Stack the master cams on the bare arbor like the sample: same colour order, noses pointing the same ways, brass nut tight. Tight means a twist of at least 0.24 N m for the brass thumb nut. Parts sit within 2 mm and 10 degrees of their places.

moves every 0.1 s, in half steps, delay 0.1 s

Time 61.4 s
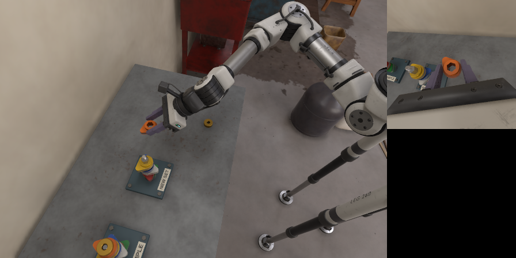C557 R470649342423563494492500600043e577599411

R498470462500540500500
R497474460500540500500e442474435
R499478460500540500500
R498484458500540500500
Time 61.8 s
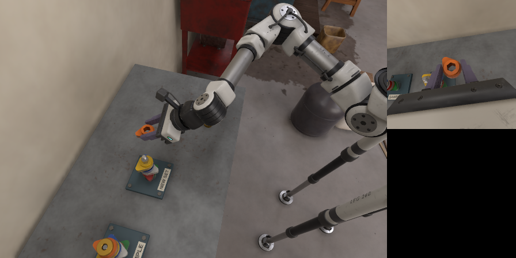C557 R469645335423563513516500599043e568596403

R498486458500540500500
R500492457500540500500
R500496457500540500500
R501500454501540502500
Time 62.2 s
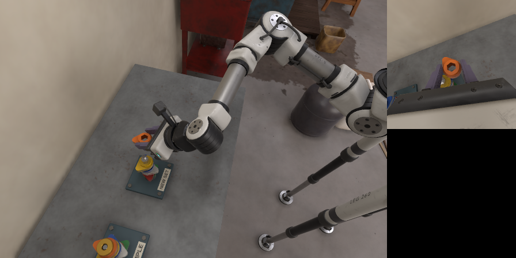C557 R469643327430563534543500590043e557594387

R501504454501538502500
R501506459500532500500
R501504470500524500500
R502502484500514500500
